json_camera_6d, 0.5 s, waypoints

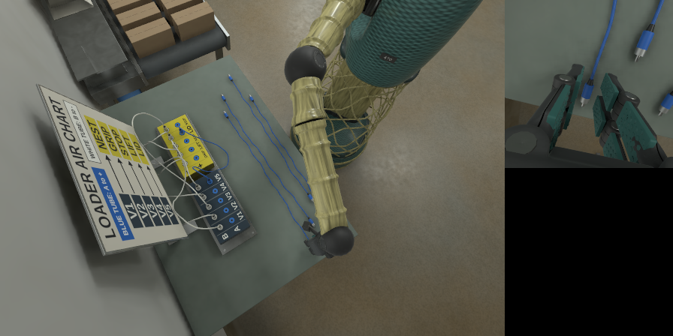R 221 271 913, -4 33 94, 85 -48 21, 24. Base. Camera 1809, 4 -34 -94
{"arm": {"position": [0.221, 0.271, 0.913], "rotation": [-0.520, -0.812, 0.264, 0.853, -0.479, 0.206], "gripper": 0.024}, "base": [0.000, 0.000, 0.000]}

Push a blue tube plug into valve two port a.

{"arm": {"position": [0.221, 0.280, 0.940], "rotation": [-0.526, -0.809, 0.263, 0.850, -0.485, 0.208], "gripper": 0.024}, "base": [0.000, 0.000, 0.000]}
